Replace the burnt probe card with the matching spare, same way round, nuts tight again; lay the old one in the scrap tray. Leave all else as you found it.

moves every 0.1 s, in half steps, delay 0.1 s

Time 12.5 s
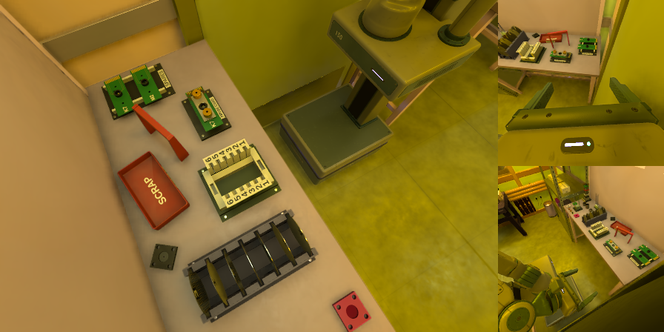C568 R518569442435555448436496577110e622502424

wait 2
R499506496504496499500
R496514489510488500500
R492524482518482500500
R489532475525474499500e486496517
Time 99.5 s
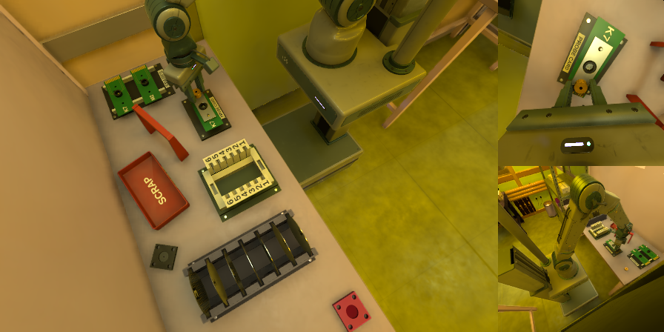C568 R460635358501600500444500417033e514512386

R502500500500614500500e508500481
R500498500500608500467
R500500502500572500500
R500500500500532500500
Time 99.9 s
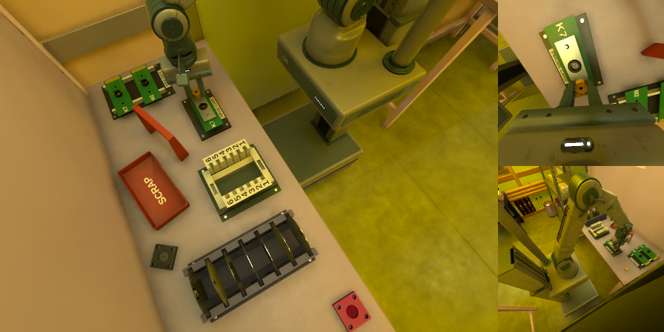C568 R460635358501600499402501482022e516512381

R500500500500506500500
R500500500500488500500
R500500500500448500500
R500500500500408500500
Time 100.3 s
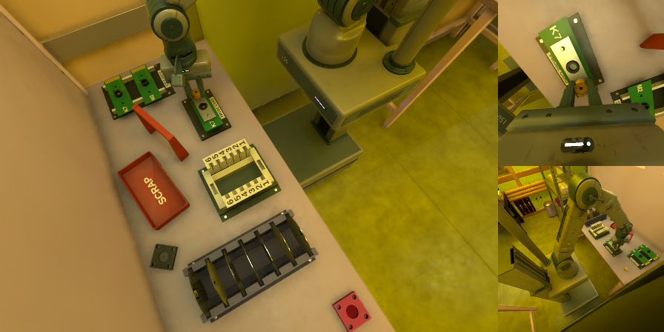C568 R460635358501600500402501481022e516512381

R500500500500390500500
R500500500500386500500
R500500500500386500500
R498500500500384500500
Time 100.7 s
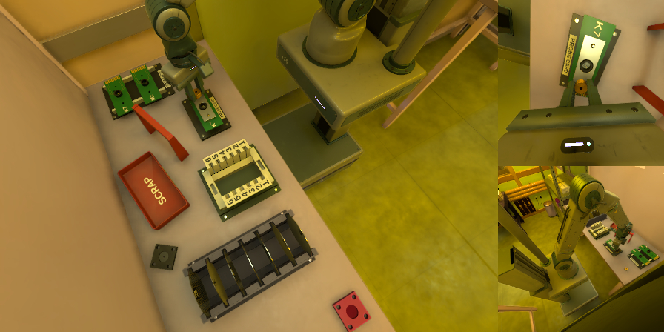C568 R460635358501600500444500417022e514512385

R498498500500384500500
R498498500500386500500
R498498500500386500500e485504531
R498498500502386500500
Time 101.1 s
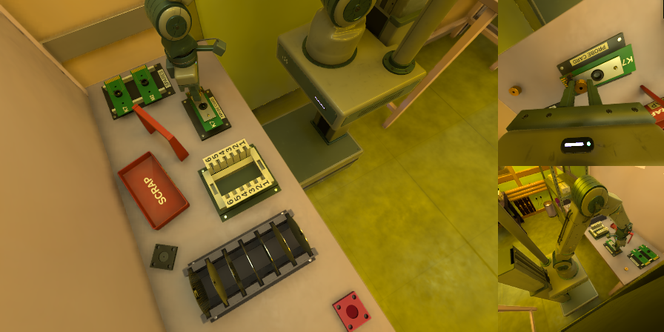C568 R460635358501600499524499403022e512512390

R498498500502386500500
R498498500502386500500
R498498500502384500500
R498498500502384500500
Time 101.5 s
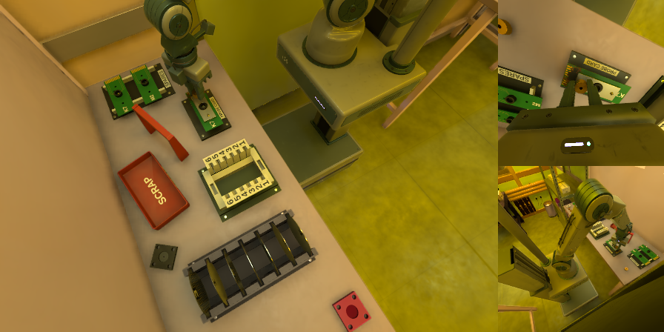C568 R460635358501600499588499452022e509513396

R498498500502386500500e482510535
R498500500502386500500
R498500500502386500500
R498500500502386500500
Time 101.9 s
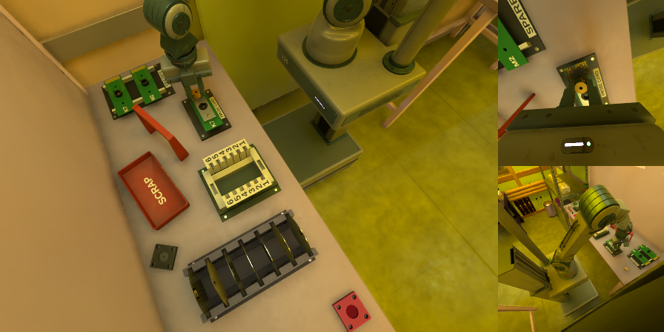C568 R460635358501600499594499533022e506515403

R498500500502384498500
R498500500500384498500
R498500500500386498500
R500500500500386498500
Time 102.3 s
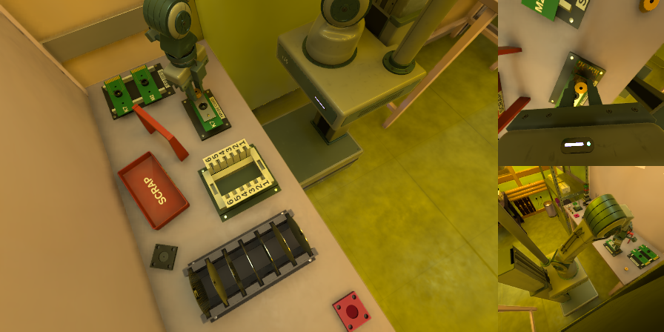C568 R460634358501600499539500592022e502518411

R500500500502386498500e474528543
R500500500502394498500
R498500500500432498500
R498500500500472500500
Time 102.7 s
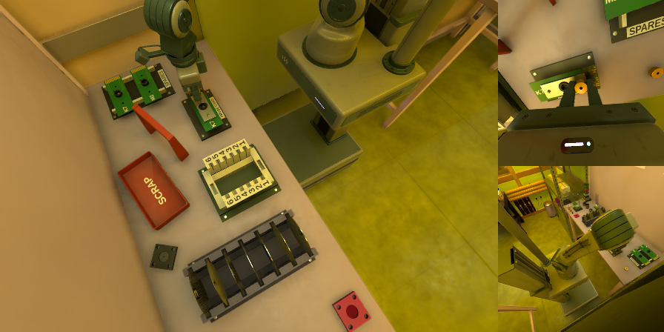C568 R460634358501600499464501593022e497523419

hold
hold
R500502500500548500511
R500504500500594500500
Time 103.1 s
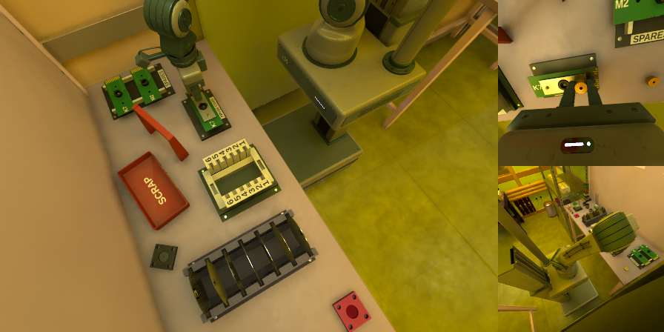C568 R460634358501600499460501592023e496524421

R500504498500616500500
R500504500500616502500
R500502502500614502500
R502500500500614500500
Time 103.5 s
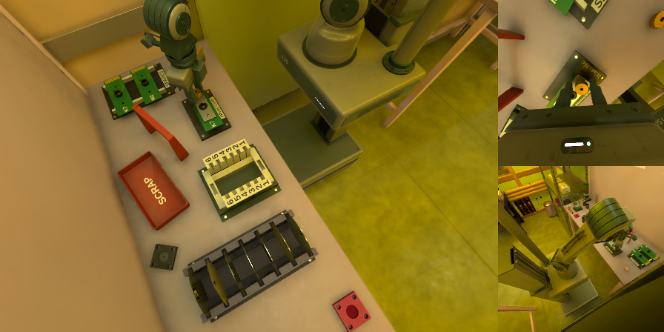C568 R460635358501600499540500592033e500519412

R502498500500614500500
R500498500500614500500
R500498500500614502500
R500500500500614502500
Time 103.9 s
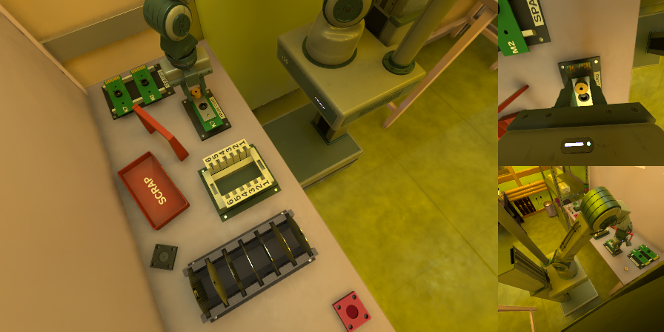C568 R460635358501600499595499532033e505515404

R502500500500614500500
R500498500498614500500
R500498500500614502500
R500500500500614500500
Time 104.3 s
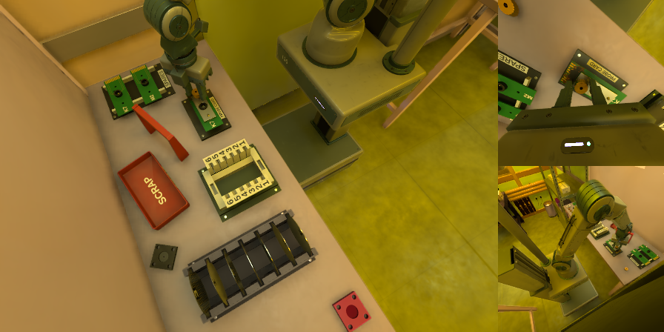C568 R460635358501600499588499452033e508513397

R500500500500614500500
R500500500500614500500
R502498500500614502500
R500498500500608502467e510496484
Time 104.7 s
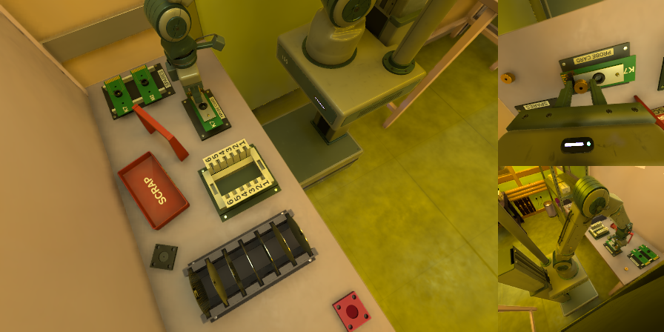C568 R460635358501600500524500403033e511512391

R500500500498572500500
R500500500498532500500
R500500500500506500500
R500500500500488500500
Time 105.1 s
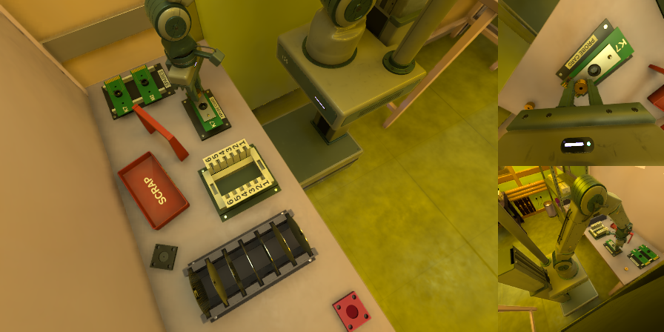C568 R460635358501600499480500402023e513512389

R500500500500448500500
R500500500500408500500
R498500500500388500500
R498500500502386500500
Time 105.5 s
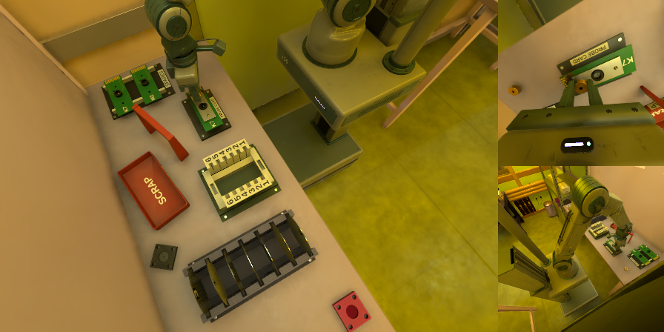C568 R460635358501600499525499403023e512512391

R498500500502386500500
R498500500502386500500
R498500500502386500500
R498500500502386500500
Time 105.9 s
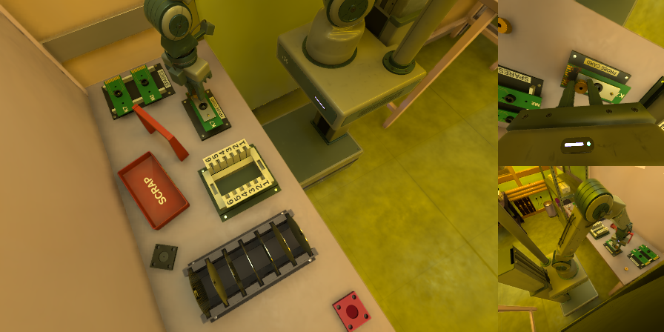C568 R460635358501600499588499453023e509513396

R498500500502386500500e482510535
R498500500502386500500
R498500500500386500500
R498500500500384500500
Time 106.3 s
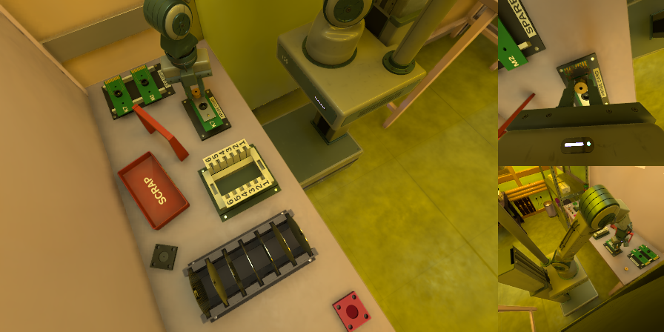C568 R460635358501600499594499533023e506515403

R498500500502384500500
R498500500502386498500
R498500500502386498500
R498500500500386498500e474524543
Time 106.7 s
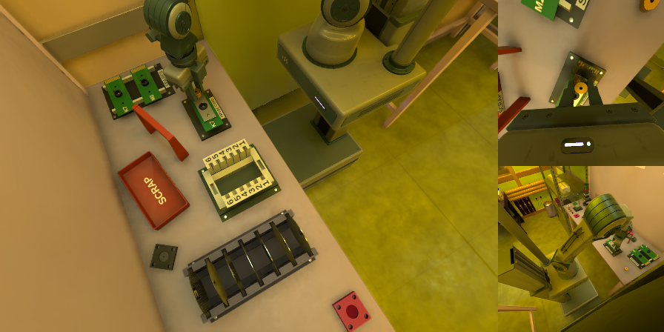C568 R460634358501600499539500592023e502518410

R498500500500386498500
R498500500502394500500
R498500500502432500500
R498500500500474500500
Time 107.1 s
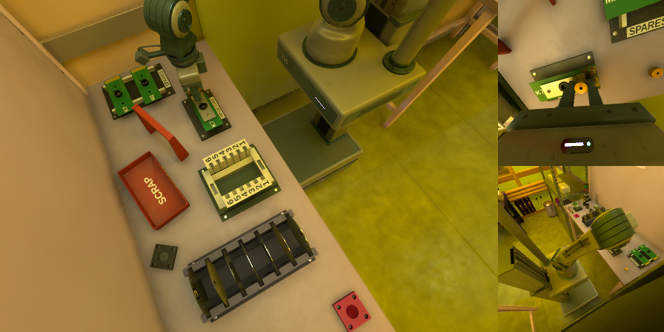C568 R460634358500600500463501593023e497522419

hold
R498500500500500500500
hold
hold
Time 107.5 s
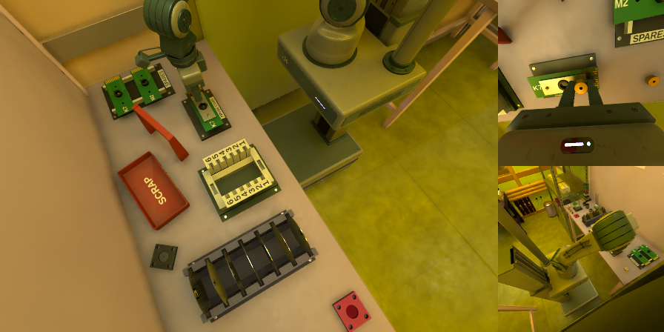C568 R460634358501600500458501591023e496523420

R500502500500548502510
R500504500500594502500
R500504498500614502500
R500502500498614502500
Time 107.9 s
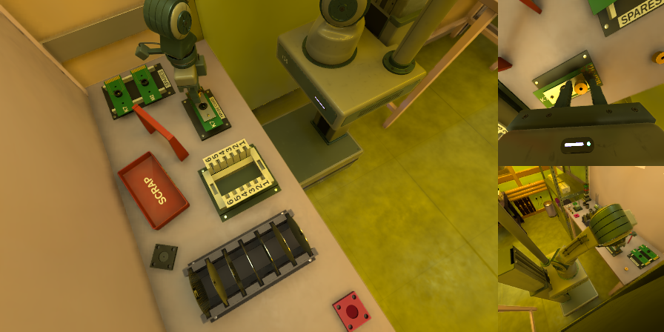C568 R460635358501600500500500600033e498521416

R500502502498614502500
R502500500500614500500
R500498498500614500500
R500498500500616500500
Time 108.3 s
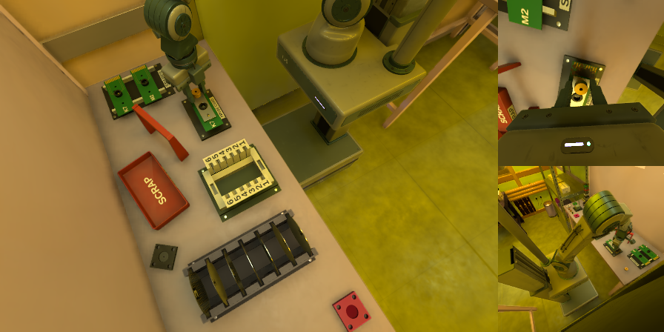C568 R460635358501600500574500568033e503517408

R500500502500616500500
R500500500500614502500
R500500500500614502500
R502498500500614500500e513494476
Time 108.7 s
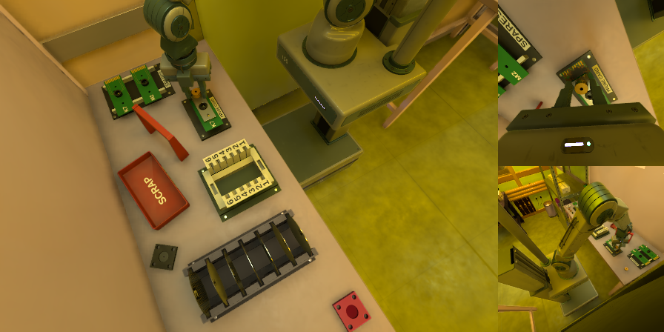C568 R460635358501600500600499491033e507514400

R500498500498614500500
R500500500498614502500
R500500500500614502500
R500500500500614500500
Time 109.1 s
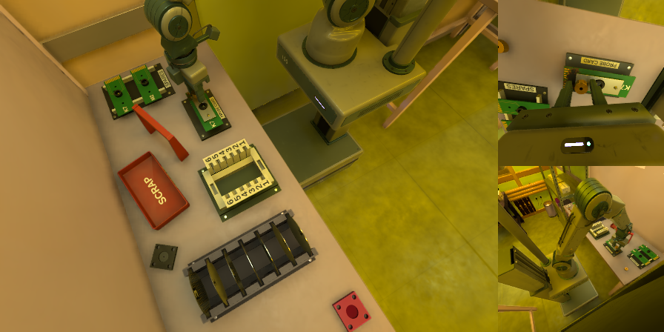C568 R460635358500600499560499420033e510513395

R500500500500614500500
R502498500500614500500
R502498498500614500500
R500500500498606500467
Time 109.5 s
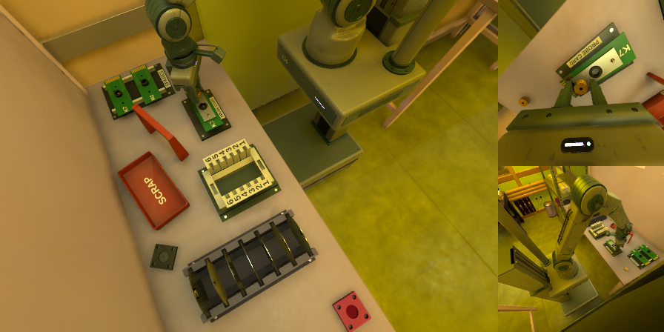C568 R460635358501600500482500402033e513512388

R500500500498572500500
R500500500500532500500
R500500500500506500500
R500500500500488500500
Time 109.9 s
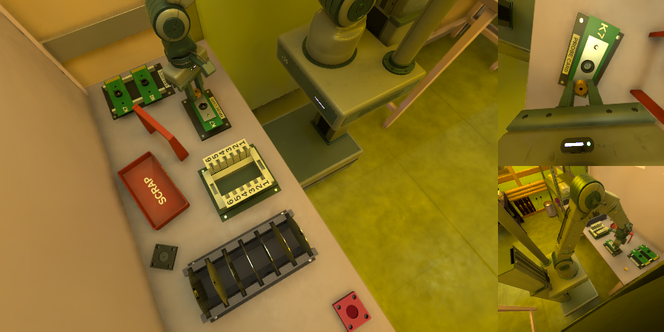C568 R460635358501600499442500419023e514512385

R500500500500448500500
R500500500500408500500
R498500500500388500500
R498498500500386500500
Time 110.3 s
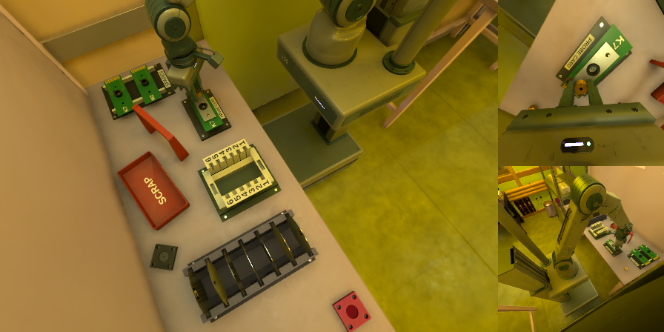C568 R460635358501600499484500401023e513512387

R498498500500386500500e487502532
R498500500500386500500
R498500500500386500500
R498500500500386500500
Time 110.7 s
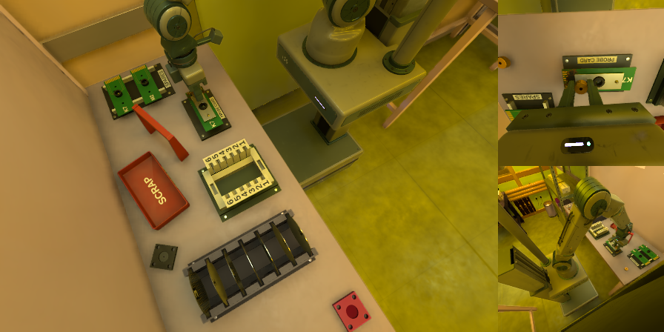C568 R460635358501600499562499421023e510513393

R498498500500386500500
R498498500500386500500
R498500500500386500500e484508535
R500500500500386500500
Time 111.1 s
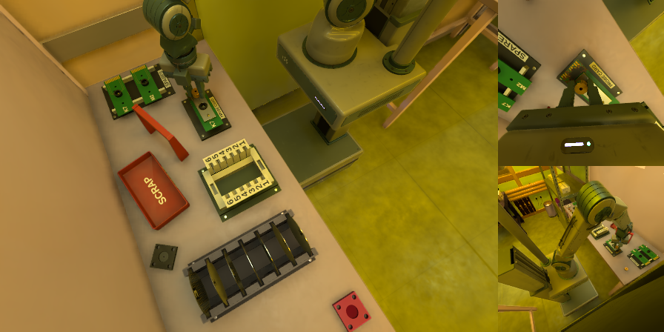C568 R460635358501600499600499492023e508514399

R500500500500386500500
R500500500500386500500
R500500500502386500500e477516538
R500500500502386500500
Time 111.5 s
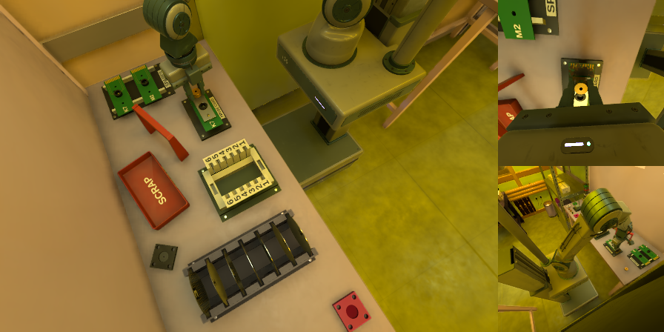C568 R460635358501600499573500568023e504516406

R500500500500386498500
R500500500500386498500
R498500500500386498500
R500500500500394500500
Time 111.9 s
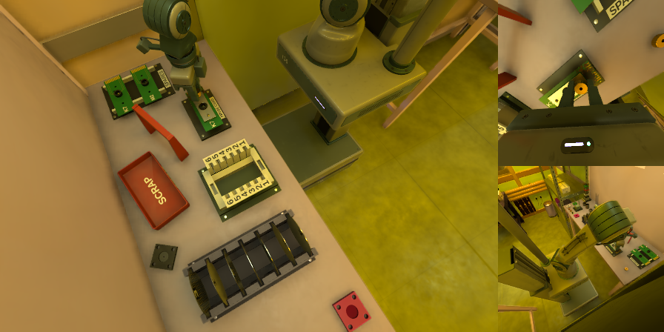C568 R460634358501600500499500600023e499520415

R500500500500432500500
R500500500500474500500
hold
R500500500500500500500
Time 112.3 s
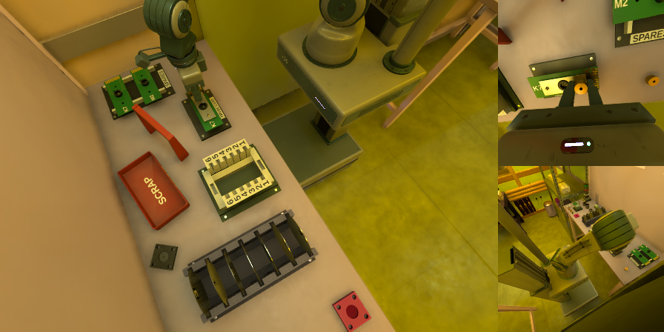C568 R460634358501600499459501591023e496523420

R500500500500508500510
R500502500500546500500
R500502500500588502500
R500502500500610502500
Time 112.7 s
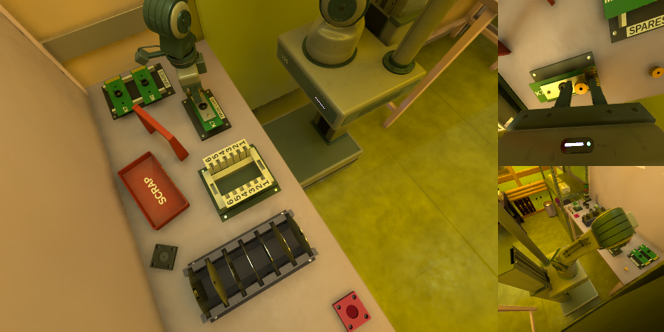C568 R460635358501600499480501598033e497522418

R500502500500614502500
R500502500498614500500
R500500500498614500500
R500498500500614502500
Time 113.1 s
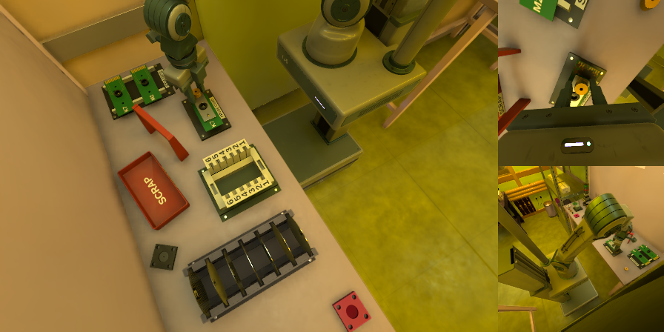C568 R460635358501600499558500581033e502518410

R500498500500614502500
R502500500500614500500
R500500500500614500500
R500500500500614500500
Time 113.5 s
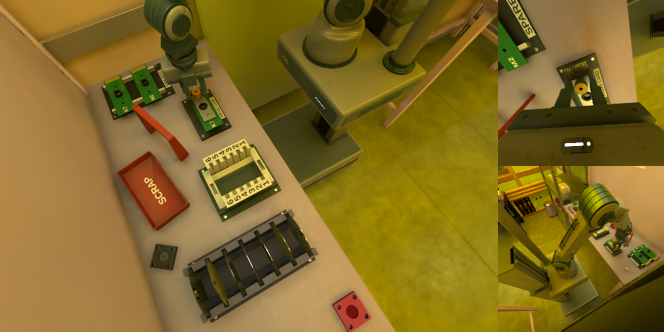C568 R460635358501600500599499512033e506514402

R500498500500614502500
R500498500500614502500
R500500500498614500500e511496478
R500500500498614500500
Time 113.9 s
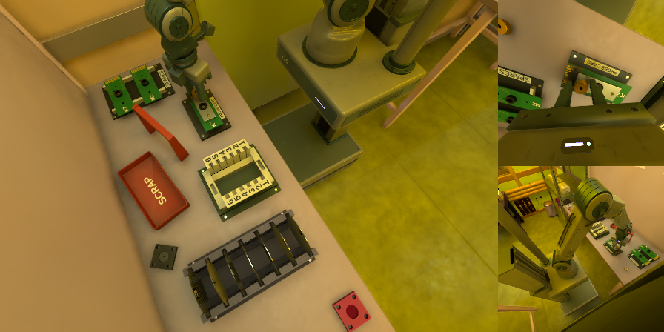C568 R460635358500600500576499435033e509513395

R500500500500614500500
R502498498500614500500
R502500500500614500500
R500500502500614502500
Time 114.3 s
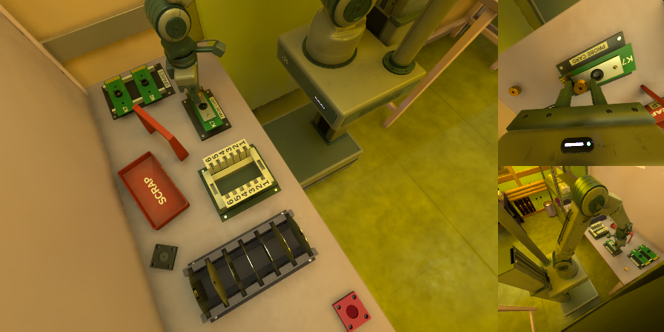C568 R460635358501600500503500400033e512512390

R500500500500608502467
R500498498500572500500
R500500500500532500500
R500500500500506500500
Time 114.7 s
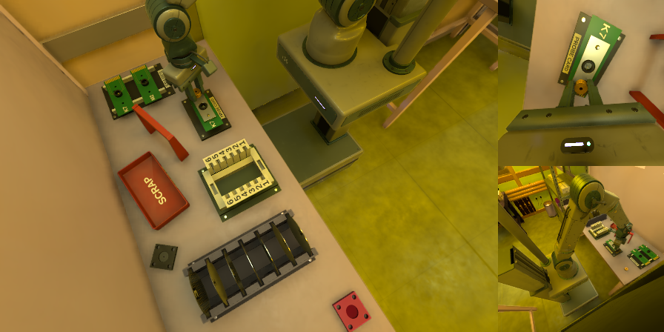C568 R460635358501600500443500418023e514512385

R500500500500488500500
R500500500500448500500
R500500500500408500500
R500498500500390500500e486502534
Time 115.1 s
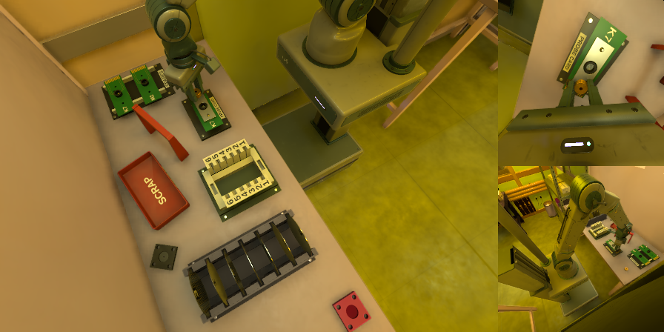C568 R460635358501600500464500407023e514512385

R500498500500386498500
R500498500500386498500
R500500500500386498500
R500500500500386500500
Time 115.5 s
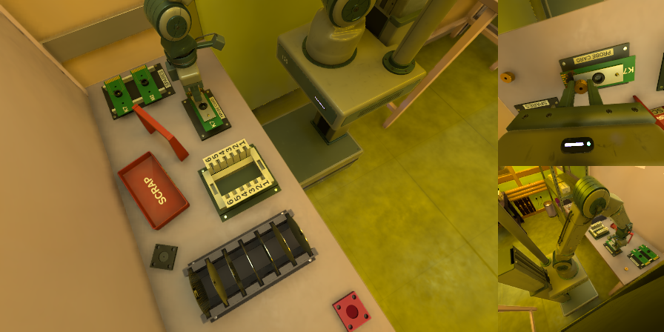C568 R460635358501600500544499410023e511512392

R500500500500386500500
R500500500500386500500
R500500500502386500500
R500498500502386500500
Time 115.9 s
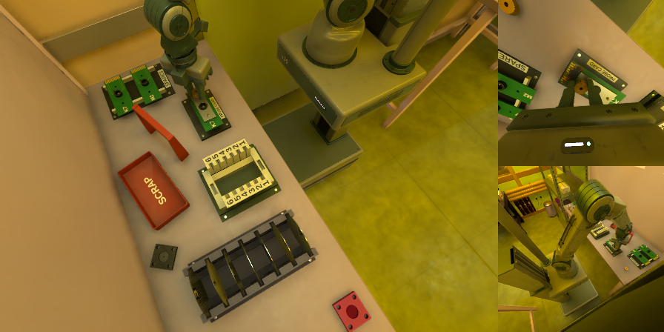C568 R460635358501600499596499472023e509513397

R500498500500386498500e481510537
R500500502500386498500
R498500502500386500500
R498500500500386500500
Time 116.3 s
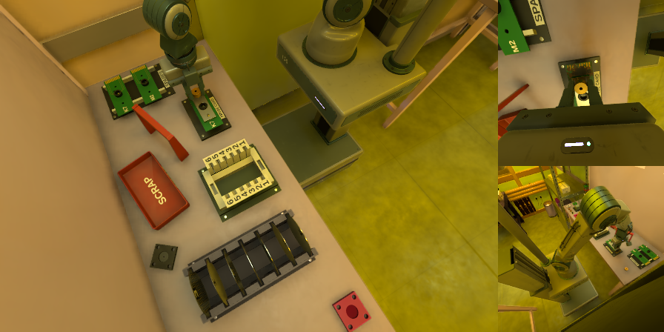C568 R460635358501600499585499552023e505515404

R498500500502386500500
R498500500502386500500e476520542
R498500500500386500500
R498500500500386498500
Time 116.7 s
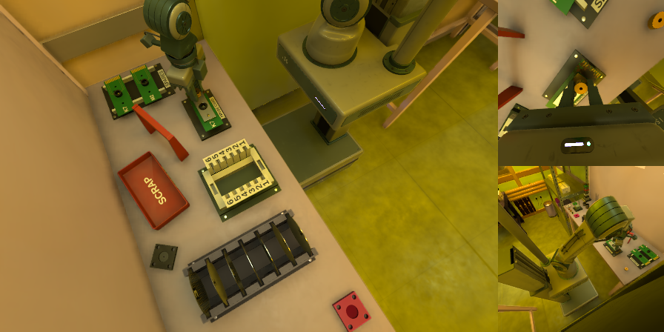C568 R460634358501600500519500598023e501518412

R500500500500392498500
R500502500500432500500
R500500500500474500500
hold
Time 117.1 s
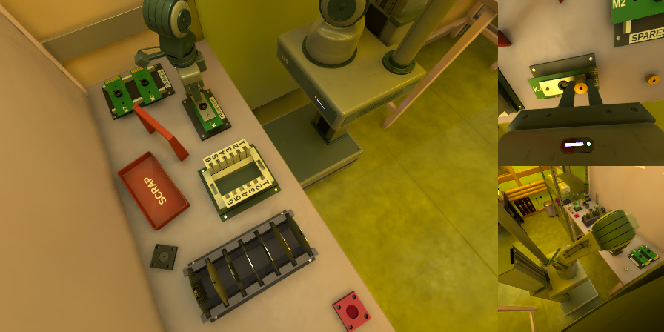C568 R460634358501600499459501591023e497523419

hold
R502502500500546500510
R502504500500592502500
R500506500500614502500
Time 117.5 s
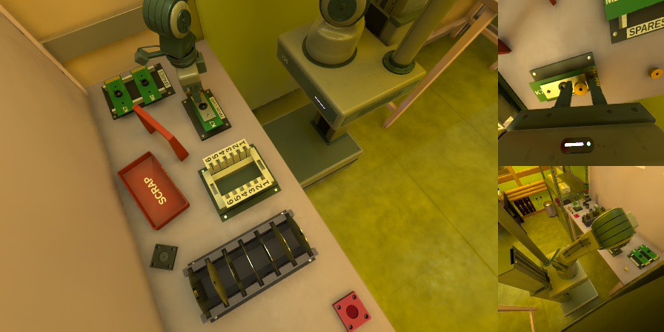C568 R460634358501600500479500598033e497522418

R500504500498614502500
R500500502498614502500
R500498500500614500500
R500498500500614500500
